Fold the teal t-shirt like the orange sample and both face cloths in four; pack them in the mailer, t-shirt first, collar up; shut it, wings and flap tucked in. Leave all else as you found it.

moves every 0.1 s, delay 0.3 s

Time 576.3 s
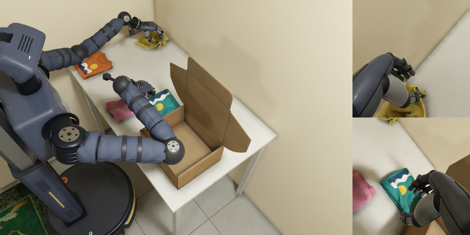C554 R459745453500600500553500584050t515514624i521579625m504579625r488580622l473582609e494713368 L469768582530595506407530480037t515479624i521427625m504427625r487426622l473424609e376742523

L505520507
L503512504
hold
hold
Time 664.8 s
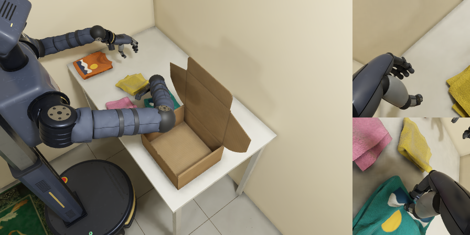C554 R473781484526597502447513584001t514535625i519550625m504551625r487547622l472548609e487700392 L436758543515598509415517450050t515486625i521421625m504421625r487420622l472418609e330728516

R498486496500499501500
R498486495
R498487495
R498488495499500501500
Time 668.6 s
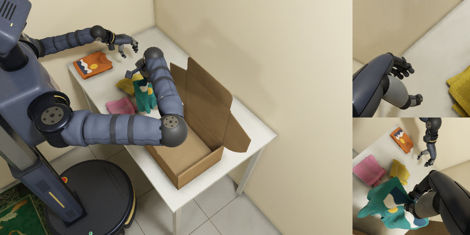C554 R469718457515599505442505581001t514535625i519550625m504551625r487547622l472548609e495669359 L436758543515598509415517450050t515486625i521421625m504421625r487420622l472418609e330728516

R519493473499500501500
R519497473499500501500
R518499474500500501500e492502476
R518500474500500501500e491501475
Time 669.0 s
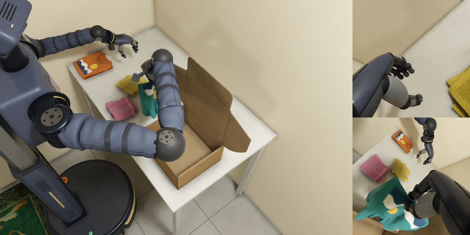C554 R476711445513599505442503581001t514535625i519550625m504551625r487547622l472548609e493667347 L436758543515598510415518450050t515486625i521421625m504421625r487420622l472418609e330728516

R518501474500500501500e491503478
R519502474500500501500e490502478
R519501474500500501500
R519500475500500501500
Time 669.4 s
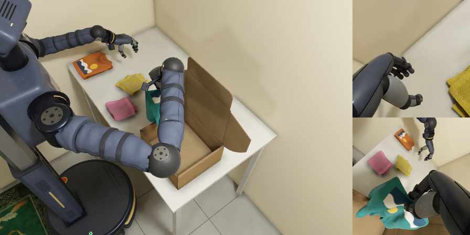C554 R483710435512599505442503581001t514535625i519550625m504551625r487547622l472548609e490668335 L436758543515598509415517450050t515486625i521421625m504421625r487420622l472418609e330728516

R518500476
R518501476500500501500
R517502477
R516502478
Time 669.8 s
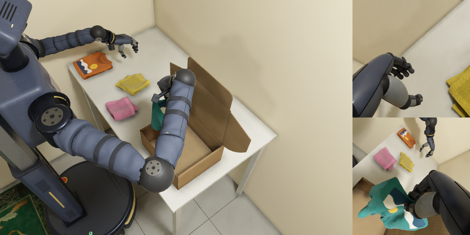C554 R493711423510599506441501581001t514535625i519550625m504551625r487547622l472548609e485670327 L436758543515598510415517450050t515486625i521421625m504421625r487420622l472418609e330728516

R515503480500500500500
R514505481
R514507481
R513508482
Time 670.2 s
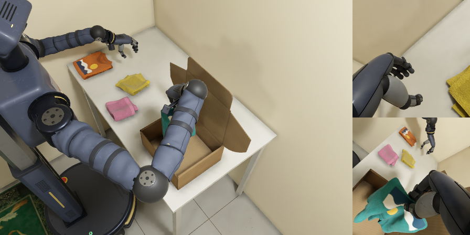C554 R500711413509599506441500581001t514535625i519550625m504551625r487547622l472548609e482671321 L436758543515598510415517450050t515486625i521421625m504421625r487420622l472418609e330728516

R512510484
R512511485
R511511485
R510511486
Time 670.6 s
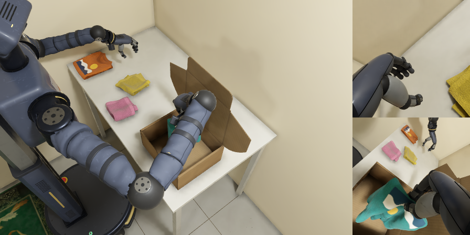C554 R506714405509599506441500581001t514535625i519550625m504551625r487547622l472548609e479672317 L436758543515598510415517450050t515486625i521421625m504421625r487420622l472418609e330728516

R509510488
R508510489
R507509490
R505505494
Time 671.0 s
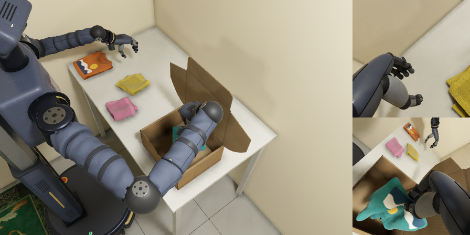C554 R511719398509599506441500581001t514535625i519550625m504551625r487547622l472548609e478673315 L436758543515598510415517450050t515486625i521421625m504421625r487420622l472418609e330728516

hold
hold
hold
hold
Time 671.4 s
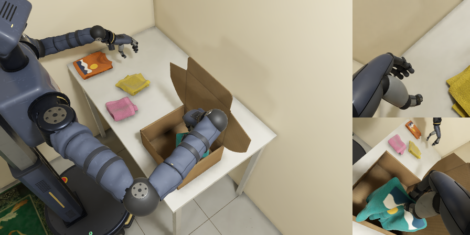C554 R514723394509599506441500581001t514535625i519550625m504551625r487547622l472548609e477674314 L436758543515598510415517450050t515486625i521421625m504421625r487420622l472418609e330728516

hold
hold
hold
hold
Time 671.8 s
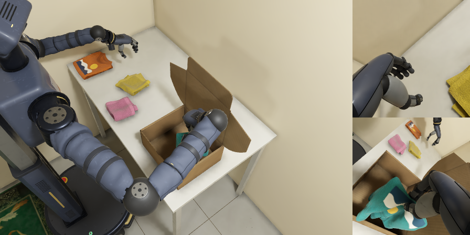C554 R514723394509599506441500581001t514535625i519550625m504551625r487547622l472548609e477674314 L436758543515598510415517450050t515486625i521421625m504421625r487420622l472418609e330728516

hold
hold
hold
hold
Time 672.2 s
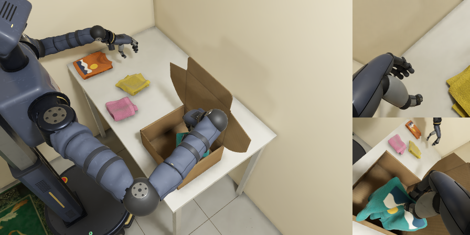C554 R514723394509599506441500581001t514535625i519550625m504551625r487547622l472548609e477674314 L436758543515598510415517450050t515486625i521421625m504421625r487420622l472418609e330728516

hold
hold
hold
hold
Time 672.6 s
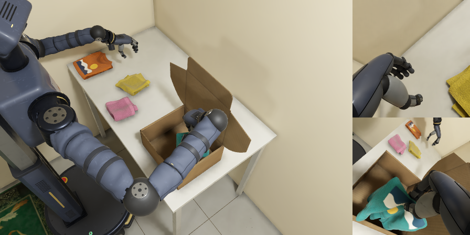C554 R514723394509599506441500581001t514535625i519550625m504551625r487547622l472548609e477674314 L436758543515598510415517450050t515486625i521421625m504421625r487420622l472418609e330728516

hold
hold
hold
hold
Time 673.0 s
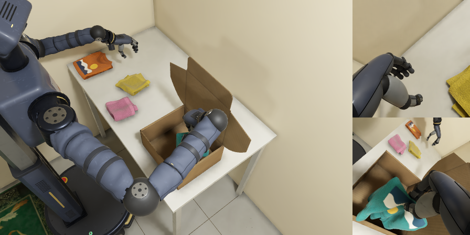C554 R514723394509599506441500581001t514535625i519550625m504551625r487547622l472548609e477674314 L436758543515598510415517450050t515486625i521421625m504421625r487420622l472418609e330728516

hold
hold
hold
hold
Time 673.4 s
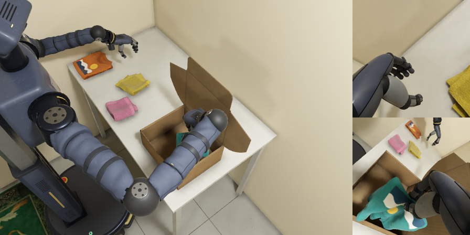C554 R514723394509599506441500581001t514535625i519550625m504551625r487547622l472548609e477674314 L436758543515598510415517450050t515486625i521421625m504421625r487420622l472418609e330728516

hold
hold
R497500503500499500500e502496501
R495501507500498500500
R494502509500497500500
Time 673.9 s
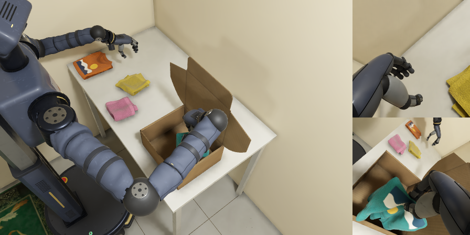C554 R514723394509599506441500581001t514535625i519550625m504551625r487547622l472548609e477674314 L436758543515598510415517450050t515486625i521421625m504421625r487420622l472418609e330728516

R494504508500497500500
R495504506501497500500
R496505504501497500500
R498506502500497500500
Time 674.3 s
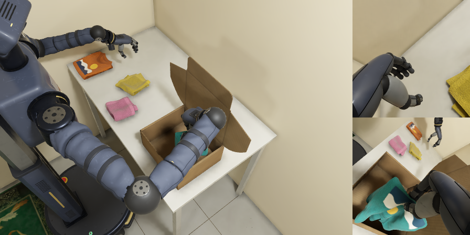C554 R513723396509599506439500579001t514535625i519550625m504551625r487547622l472548609e478673315 L436758543515598510415517450050t515486625i521421625m504421625r487420622l472418609e330728516

R500508501
R501510500500498500500
R500512499500498500500
R500513499500498500500
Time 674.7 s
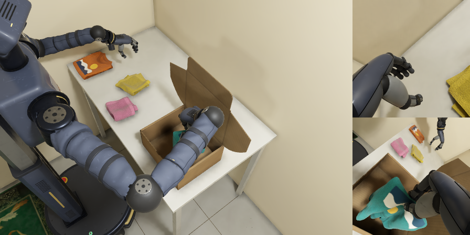C554 R511726398508599507436500577001t514535625i519550625m504551625r487547622l472548609e479674316 L436758543515598510415517450050t515486625i521421625m504421625r487420622l472418609e330728516

R501514498500498500500
R501514498500498500500
R502512497
R504511495500499500500
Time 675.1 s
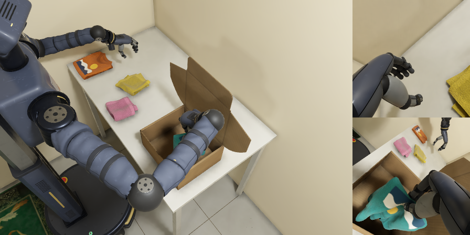C554 R511731398508599507434500575001t514535625i519550625m504551625r487547622l472548609e479675317 L436758543515598510415517450050t515486625i521421625m504421625r487420622l472418609e330728516

R506510492500499500500
R507509489
R508509488
R508509488500499500500
